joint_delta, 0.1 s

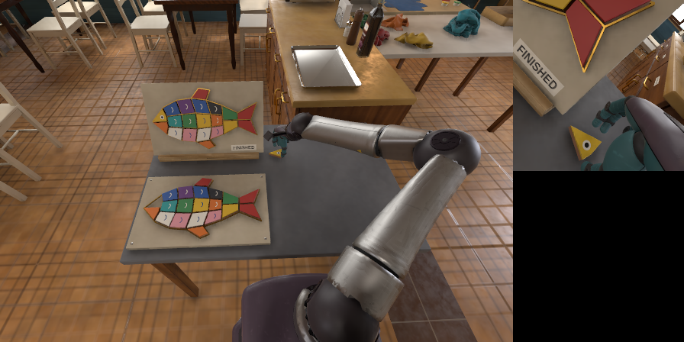R joints 44 66 67 93 89 -36 -138, 649 25 38, 0 0 -100, 97 25 0, 49, tips 15 15 125, 24 79 126, 6 78 125, -10 40 66, -21 39 59. Torso joints 624. Base. Head -3 52. Camera 18 149 703, 62 -3 -79, -5 -100 0

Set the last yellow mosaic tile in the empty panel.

R497504489506476511522499t500500500i500500500m500500500r500500500l500500500 B500500500 E499500
